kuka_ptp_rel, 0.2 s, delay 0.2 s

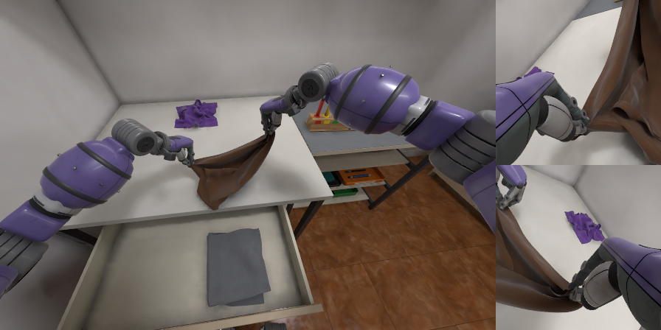R joints 103 35 -80 82 78 -52 0, 623 -72 978, 7 1 -100, 69 72 5, 0, tips 15 40 124, 22 50 125, 3 48 125, -13 47 122. L joints 59 46 -37 101 47 -65 14, 558 212 887, 3 1 -100, -93 36 -2, 0, tips 16 -43 124, 25 -49 125, 6 -47 124, -10 -44 55. Torso joints 445. Base. Head 0 49. Camera 159 0 1327, 66 0 -75, 0 -100 0

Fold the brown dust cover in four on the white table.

R: PTP_REL {A1 1.91, A2 0.45, A3 0.61, A4 -0.06, A5 0.88, A6 -0.79, A7 -0.96}
L: PTP_REL {A1 2.36, A2 1.30, A3 1.67, A4 0.59, A5 2.56, A6 -1.71, A7 -1.16}
